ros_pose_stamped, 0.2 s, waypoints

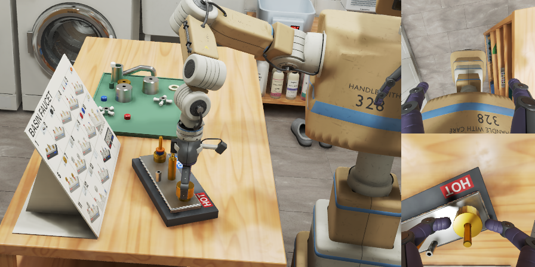R 355 -490 924, 0 0 -100, 100 8 0, 49, tips 0 -33 131, 0 32 131. L 284 -8 1186, 0 0 -100, 0 -100 0, 126, tips 0 75 146, 0 -74 147. Base. Camera 1666 -344 1810, -87 -8 -48, -13 99 8
right_pose: {position: {x: 0.3552, y: -0.4902, z: 0.9240}, orientation: {x: 0.679, y: 0.734, z: -0.001, w: 0.001}}
right_gripper: {position: 0.0486}
right_thumb: {thumb_x: 0.0000, thumb_y: -0.0328, thumb_z: 0.1310}
right_index: {index_x: 0.0000, index_y: 0.0324, index_z: 0.1315}
left_pose: {position: {x: 0.2837, y: -0.0081, z: 1.1861}, orientation: {x: -1.000, y: 0.000, z: 0.001, w: 0.001}}
left_gripper: {position: 0.1261}
left_thumb: {thumb_x: 0.0000, thumb_y: 0.0746, thumb_z: 0.1460}
left_index: {index_x: 0.0000, index_y: -0.0740, index_z: 0.1465}
base: {forward: 0.0000, left: 0.0000, turn_left: 0.000}

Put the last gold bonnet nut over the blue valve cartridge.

right_pose: {position: {x: 0.3527, y: -0.4918, z: 0.9544}, orientation: {x: 0.674, y: 0.739, z: -0.001, w: 0.001}}
right_gripper: {position: 0.0505}
right_thumb: {thumb_x: 0.0000, thumb_y: -0.0339, thumb_z: 0.1320}
right_index: {index_x: 0.0000, index_y: 0.0334, index_z: 0.1324}
left_pose: {position: {x: 0.2835, y: -0.0081, z: 1.1862}, orientation: {x: -1.000, y: 0.000, z: 0.001, w: 0.001}}
